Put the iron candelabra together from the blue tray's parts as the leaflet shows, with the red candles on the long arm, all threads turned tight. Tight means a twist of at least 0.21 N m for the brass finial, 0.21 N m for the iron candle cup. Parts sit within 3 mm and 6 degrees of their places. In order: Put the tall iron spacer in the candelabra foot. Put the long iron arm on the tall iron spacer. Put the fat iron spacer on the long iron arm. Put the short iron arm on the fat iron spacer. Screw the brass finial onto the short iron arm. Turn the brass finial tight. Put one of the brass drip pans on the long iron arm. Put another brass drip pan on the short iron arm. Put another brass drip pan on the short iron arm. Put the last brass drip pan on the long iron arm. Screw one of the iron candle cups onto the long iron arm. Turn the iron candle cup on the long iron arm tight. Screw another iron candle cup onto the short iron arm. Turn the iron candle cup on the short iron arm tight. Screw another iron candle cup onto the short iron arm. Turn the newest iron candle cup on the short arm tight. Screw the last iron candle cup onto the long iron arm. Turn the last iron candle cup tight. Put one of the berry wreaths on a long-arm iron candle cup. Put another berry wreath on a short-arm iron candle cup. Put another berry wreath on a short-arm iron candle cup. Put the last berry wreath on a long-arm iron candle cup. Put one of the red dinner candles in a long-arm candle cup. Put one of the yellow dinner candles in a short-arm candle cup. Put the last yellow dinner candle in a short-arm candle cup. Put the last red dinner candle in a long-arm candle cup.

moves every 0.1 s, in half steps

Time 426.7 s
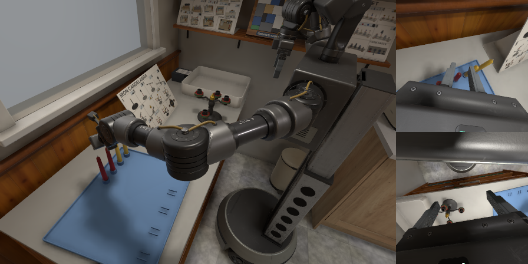C540 R589580450500600500469500405110e619495509 L419646404455571555577500563030e501582333

L500510500
L500520500
L500532500
L500540500e499508506
L500544500
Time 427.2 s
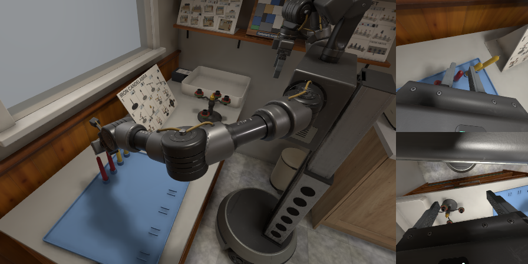C540 R589580450500600500469500405110e619495509 L418653403455571555577500563030e501584334

L500542500
L502538501
L500528500
L500520500
L502512501
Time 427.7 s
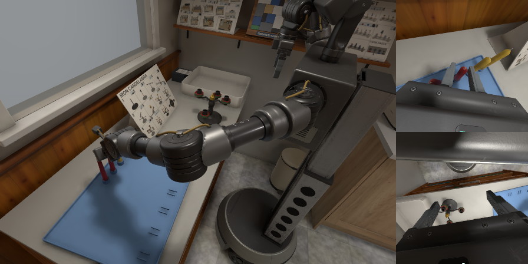C540 R589580450500600500469500405110e619495509 L418661404455571555577500563030e500588336

L502506501
hold
hold
L500500500500498500477
hold
hold
